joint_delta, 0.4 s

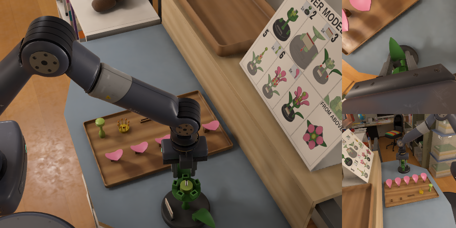R joints 10 53 68 3 59 -98, 603 -82 97, 1 4 -100, 100 -5 1, 36. Torso joints 523. Base. Camera 459 -800 1098, 10 68 -73, 99 -15 0

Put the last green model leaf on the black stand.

R488500507468487535464 B500500500
